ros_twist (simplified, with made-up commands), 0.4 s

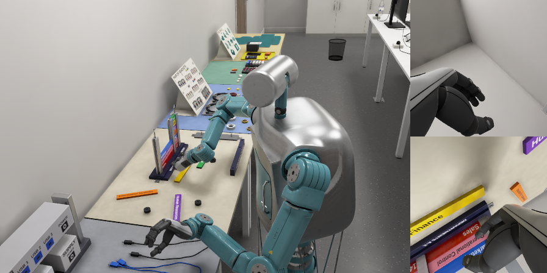R 429 -463 91, 24 -96 -17, 75 30 -59, 23, tips 15 20 124, 15 73 126, 7 43 74. L 542 236 221, 70 70 -17, -13 -12 -98, 32, tips 14 -23 125, 21 -70 125, 4 -70 125. Base. Camera 445 1057 1005, -9 -88 -47, -99 13 -6

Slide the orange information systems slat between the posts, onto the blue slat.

right_twist: {linear: {x: 0.025, y: 0.034, z: -0.010}, angular: {x: 0.39, y: -0.39, z: -0.49}}
right_gripper: {position: 0.023}
right_thumb: {thumb_x: 0.000, thumb_y: 0.000, thumb_z: 0.000}
right_index: {index_x: 0.000, index_y: 0.000, index_z: 0.000}
right_middle: {middle_x: 0.000, middle_y: 0.000, middle_z: 0.000}
left_twist: {linear: {x: 0.000, y: 0.000, z: 0.000}, angular: {x: 0.00, y: 0.00, z: 0.00}}
left_gripper: {position: 0.032}
left_thumb: {thumb_x: 0.000, thumb_y: 0.000, thumb_z: 0.000}
left_index: {index_x: 0.000, index_y: 0.000, index_z: 0.000}
left_middle: {middle_x: 0.000, middle_y: 0.000, middle_z: 0.000}
cmd_vel: {linear: {x: 0.000, y: 0.000}, angular: {z: 0.000}}
